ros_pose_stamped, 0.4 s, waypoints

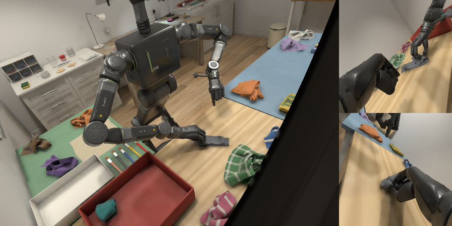R 341 -63 823, 20 33 -92, 49 78 39, 10, tips 16 39 121, 21 62 124, 4 66 124, -13 64 122, -28 66 109. L 307 128 919, 35 -36 -87, -61 61 -50, 0, tips 21 -44 80, 18 -48 125, 6 -44 74, -10 -40 66, -22 -38 60. Base. Camera 843 -561 1619, -63 44 -64, 68 72 -17
right_pose: {position: {x: 0.3415, y: -0.0627, z: 0.8228}, orientation: {x: 0.269, y: 0.943, z: 0.190, w: 0.053}}
right_gripper: {position: 0.0100}
right_thumb: {thumb_x: 0.0163, thumb_y: 0.0388, thumb_z: 0.1211}
right_index: {index_x: 0.0208, index_y: 0.0620, index_z: 0.1239}
right_middle: {middle_x: 0.0041, middle_y: 0.0655, middle_z: 0.1242}
right_ring: {ring_x: -0.0128, ring_y: 0.0638, ring_z: 0.1216}
right_little: {little_x: -0.0276, little_y: 0.0659, little_z: 0.1095}
left_pose: {position: {x: 0.3073, y: 0.1285, z: 0.9188}, orientation: {x: -0.369, y: 0.893, z: -0.241, w: 0.097}}
left_gripper: {position: 0.0000}
left_thumb: {thumb_x: 0.0207, thumb_y: -0.0443, thumb_z: 0.0801}
left_index: {index_x: 0.0177, index_y: -0.0477, index_z: 0.1245}
left_middle: {middle_x: 0.0062, middle_y: -0.0436, middle_z: 0.0741}
left_ring: {ring_x: -0.0100, ring_y: -0.0401, ring_z: 0.0664}
left_little: {little_x: -0.0218, little_y: -0.0383, little_z: 0.0596}
base: {forward: 0.0000, left: 0.0000, turn_left: 0.000}

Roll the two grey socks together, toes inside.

right_pose: {position: {x: 0.3424, y: -0.0599, z: 0.8247}, orientation: {x: 0.265, y: 0.932, z: 0.238, w: 0.066}}
right_gripper: {position: 0.0000}
right_thumb: {thumb_x: 0.0163, thumb_y: 0.0444, thumb_z: 0.1203}
right_index: {index_x: 0.0208, index_y: 0.0564, index_z: 0.1233}
right_middle: {middle_x: 0.0041, middle_y: 0.0615, middle_z: 0.1242}
right_ring: {ring_x: -0.0128, ring_y: 0.0597, ring_z: 0.1216}
right_little: {little_x: -0.0277, little_y: 0.0617, little_z: 0.1095}
left_pose: {position: {x: 0.3074, y: 0.1285, z: 0.9187}, orientation: {x: -0.369, y: 0.892, z: -0.241, w: 0.097}}
left_thumb: {thumb_x: 0.0207, thumb_y: -0.0444, thumb_z: 0.0801}
left_index: {index_x: 0.0176, index_y: -0.0474, index_z: 0.1246}
left_middle: {middle_x: 0.0061, middle_y: -0.0436, middle_z: 0.0740}
left_ring: {ring_x: -0.0100, ring_y: -0.0405, ring_z: 0.0669}
left_little: {little_x: -0.0217, little_y: -0.0384, little_z: 0.0595}
base: {forward: -0.0001, left: 0.0000, turn_left: 0.000}
